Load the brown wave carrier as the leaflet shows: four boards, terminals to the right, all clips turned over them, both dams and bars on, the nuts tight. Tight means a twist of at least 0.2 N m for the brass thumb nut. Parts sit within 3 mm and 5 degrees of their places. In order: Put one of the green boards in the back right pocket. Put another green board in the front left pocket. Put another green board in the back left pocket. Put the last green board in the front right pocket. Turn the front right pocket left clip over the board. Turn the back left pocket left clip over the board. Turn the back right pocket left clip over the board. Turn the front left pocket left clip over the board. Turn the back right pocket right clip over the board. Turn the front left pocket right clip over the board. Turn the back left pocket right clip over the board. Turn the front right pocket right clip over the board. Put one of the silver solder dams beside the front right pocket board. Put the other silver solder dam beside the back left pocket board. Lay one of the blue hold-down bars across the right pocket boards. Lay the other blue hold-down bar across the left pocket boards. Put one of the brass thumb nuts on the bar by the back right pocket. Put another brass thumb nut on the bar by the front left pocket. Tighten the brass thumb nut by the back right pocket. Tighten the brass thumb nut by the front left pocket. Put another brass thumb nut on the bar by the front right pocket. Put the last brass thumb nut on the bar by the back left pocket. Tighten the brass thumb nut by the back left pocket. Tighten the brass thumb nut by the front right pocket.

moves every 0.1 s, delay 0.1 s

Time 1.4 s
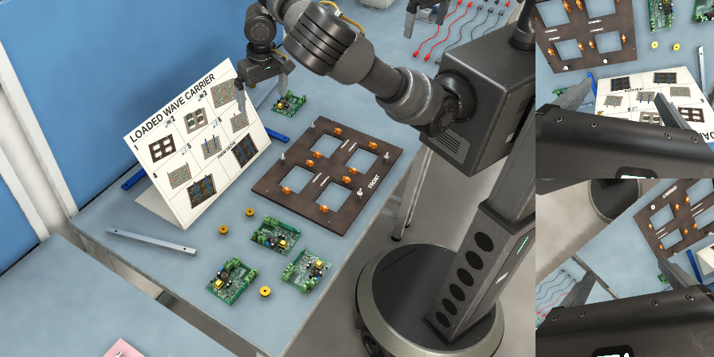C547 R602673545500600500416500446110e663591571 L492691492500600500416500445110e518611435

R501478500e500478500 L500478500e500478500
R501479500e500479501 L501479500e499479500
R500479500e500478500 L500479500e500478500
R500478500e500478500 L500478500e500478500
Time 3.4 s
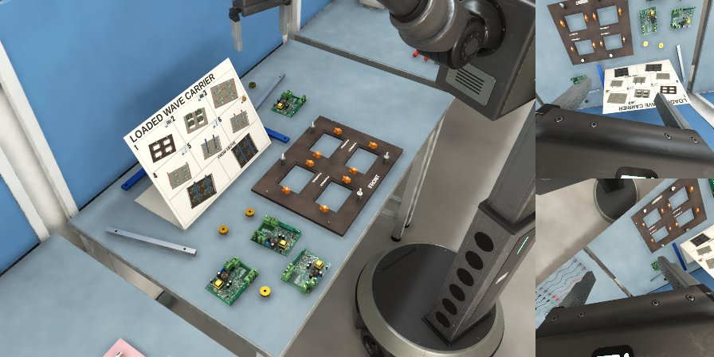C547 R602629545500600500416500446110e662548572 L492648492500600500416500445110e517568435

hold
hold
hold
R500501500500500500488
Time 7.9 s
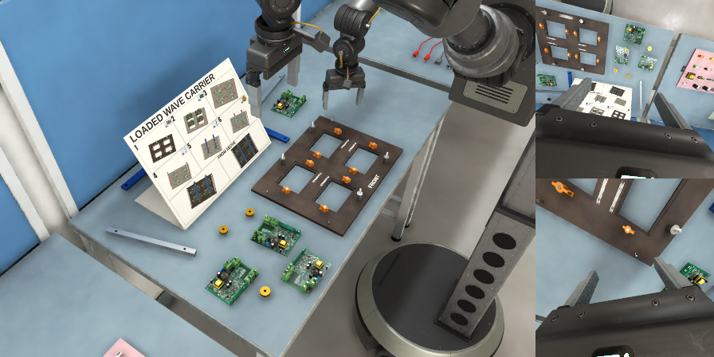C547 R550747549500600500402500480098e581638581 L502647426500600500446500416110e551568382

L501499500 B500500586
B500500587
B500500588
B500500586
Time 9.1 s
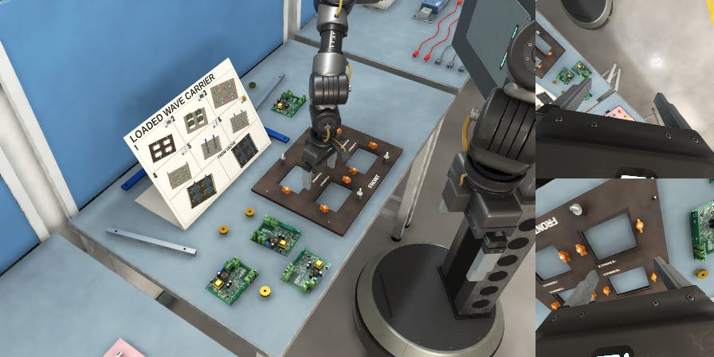C547 R530746473500600500436500423098e535638518 L569647346500600500510500401110e634568342

B500500538
R499500502 L499499502 B500500529
R499500502 B500500521
L498499502 B500500513
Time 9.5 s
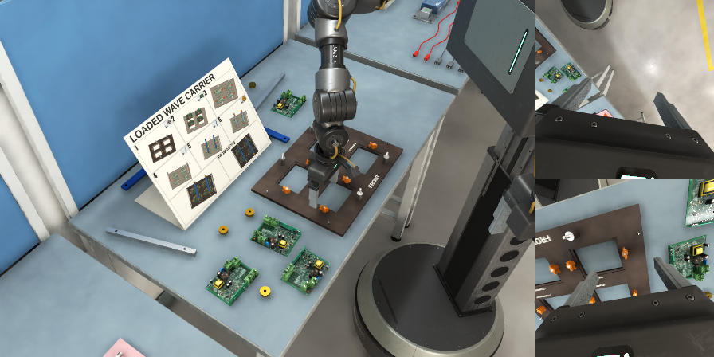C547 R532746460500600500444500417098e532638507 L584647338500600500520500402110e647568341

R500500501 B502500505
B512500502
B527500504
B543500507
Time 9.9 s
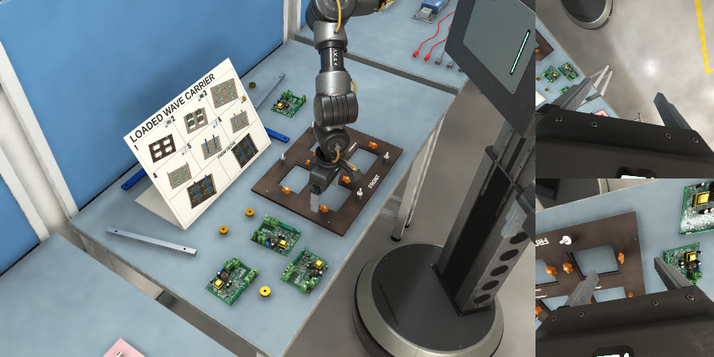C547 R531746458499600500446500416098e527638504 L585646337499600500522500402110e644568340

R494503499 B553500509
B559501510
B559501511
B553500509
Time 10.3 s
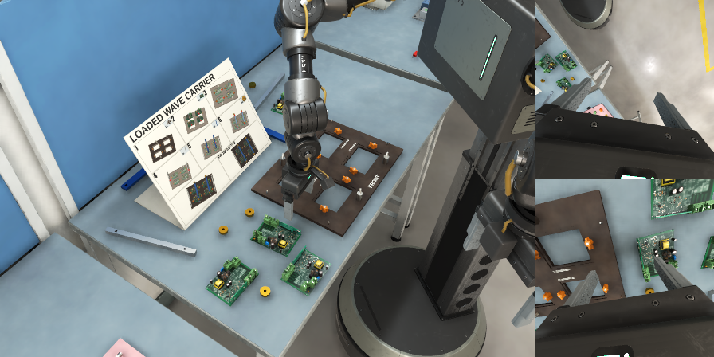C547 R508747449500600500448500415098e504638496 L565647330500600500525500403110e625568335

B542500506
B527500505
hold
hold
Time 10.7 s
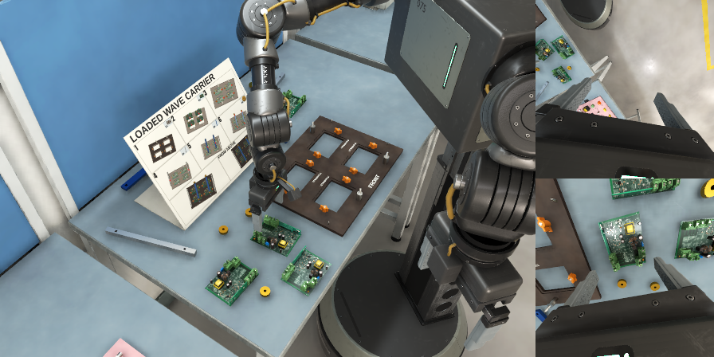C547 R493747443501600500450501414098e491637491 L552647325500600500527500404110e615568332

hold
hold
hold
hold
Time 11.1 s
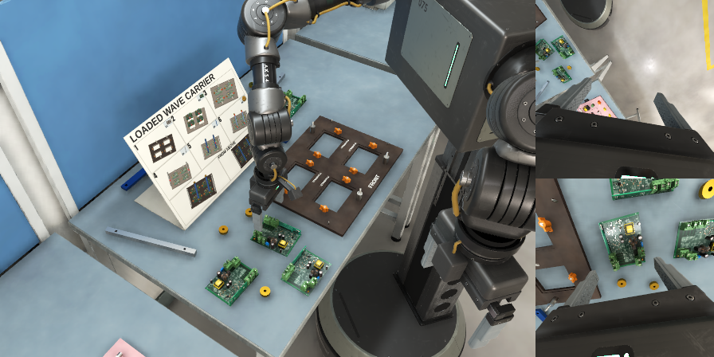C547 R495746444500600500450500414098e492638491 L555647325500600500527500404110e615568332

L497501500
hold
hold
hold
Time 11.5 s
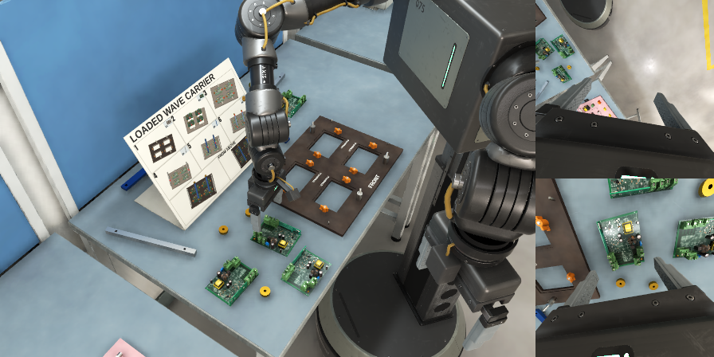C547 R494746444500600500449500414098e491638491 L553647325500600500526500404110e615568332

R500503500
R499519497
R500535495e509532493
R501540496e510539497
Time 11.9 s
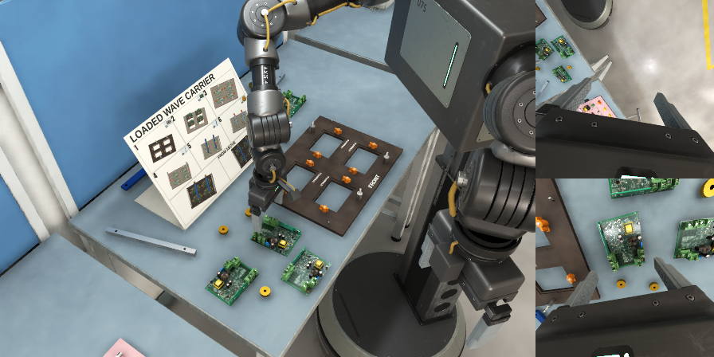C547 R494751443500600500449500414098e493644490 L553647325500600500526500404110e615568332

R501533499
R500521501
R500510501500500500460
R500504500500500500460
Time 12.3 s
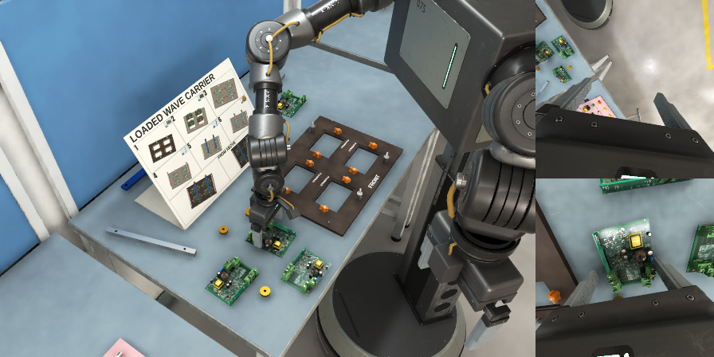C547 R494763443500600500449500414098e496653489 L553647325500600500526500404110e615568332

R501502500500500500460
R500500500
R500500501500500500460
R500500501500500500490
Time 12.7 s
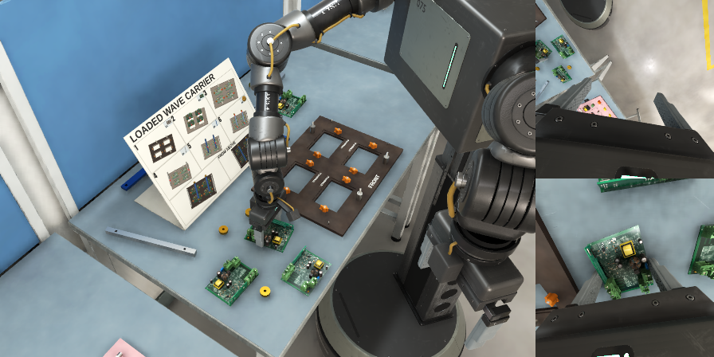C547 R495763442500600500449500414080e496653489 L553647325500600500526500404110e615568332

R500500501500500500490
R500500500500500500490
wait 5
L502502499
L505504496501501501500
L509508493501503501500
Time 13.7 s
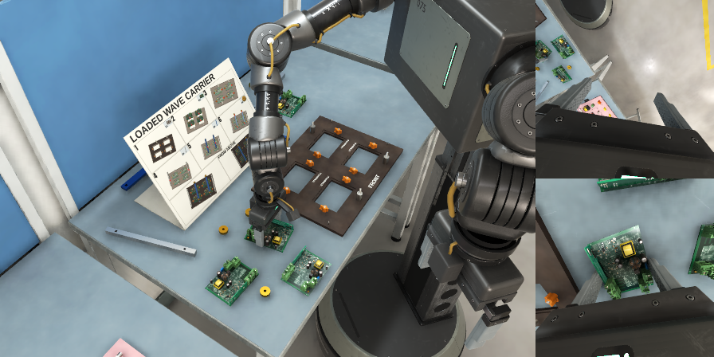C547 R494763442500600500449500414080e496653488 L554648325500600500526500404110e616569331

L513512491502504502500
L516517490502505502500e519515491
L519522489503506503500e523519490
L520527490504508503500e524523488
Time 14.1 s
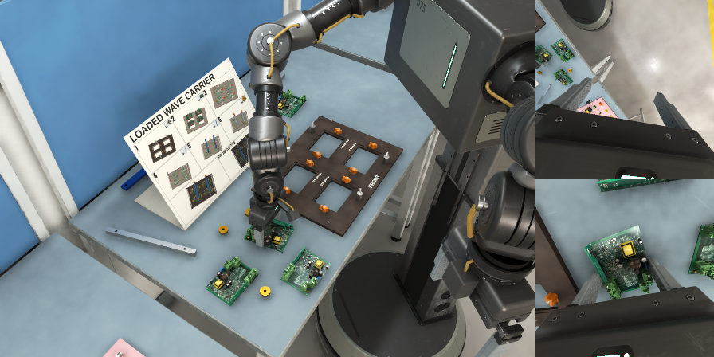C547 R495763442500600500449500414080e496653488 L559653321497600503520504402110e624575328

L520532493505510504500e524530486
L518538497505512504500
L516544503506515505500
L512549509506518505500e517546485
